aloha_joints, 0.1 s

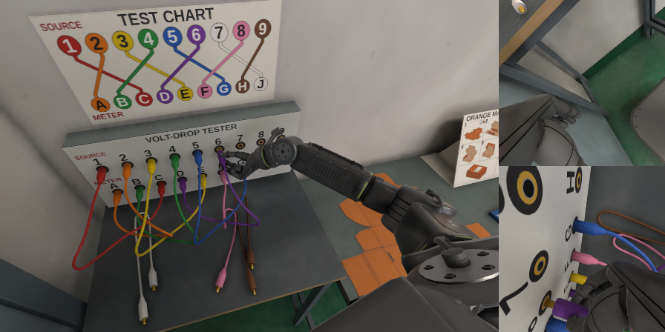R joints 30 47 -38 93 84 -42 150, 595 -181 1078, 68 73 4, -5 10 -99, 14, tips 12 25 105, 19 50 105, 5 52 105, -9 36 47, -18 35 43. L joints -52 5 0 115 0 -46 0, 123 222 793, -34 7 -94, -94 4 34, 81, tips 13 10 103, 18 -89 104, 3 -90 105, -11 -90 102, -24 -88 86. Torso joints 903. Base. Head -26 47. Camera 123 -36 1573, 61 -30 -73, -43 -90 0
[-0.907, 0.084, -0.001, 2.000, 0.002, -0.796, 0.006, 1.00, 0.013, 0.010, 0.103, 0.018, -0.089, 0.104, 0.003, -0.090, 0.105, -0.011, -0.090, 0.102, -0.024, -0.088, 0.086, 0.516, 0.821, -0.671, 1.620, 1.458, -0.731, 2.617, 0.17, 0.012, 0.025, 0.105, 0.019, 0.050, 0.105, 0.005, 0.052, 0.105, -0.009, 0.036, 0.047, -0.018, 0.035, 0.043, 0.903, 0.000, 0.000, 0.000, -0.449, 0.820]

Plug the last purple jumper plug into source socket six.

[-0.906, 0.084, -0.001, 2.000, 0.002, -0.797, 0.006, 1.00, 0.013, 0.010, 0.103, 0.018, -0.089, 0.104, 0.003, -0.090, 0.105, -0.011, -0.090, 0.102, -0.024, -0.088, 0.086, 0.534, 0.806, -0.673, 1.591, 1.463, -0.741, 2.603, 0.00, 0.017, 0.052, 0.093, 0.018, 0.038, 0.100, 0.004, 0.038, 0.099, -0.009, 0.036, 0.047, -0.018, 0.035, 0.043, 0.903, 0.000, 0.000, 0.000, -0.448, 0.820]
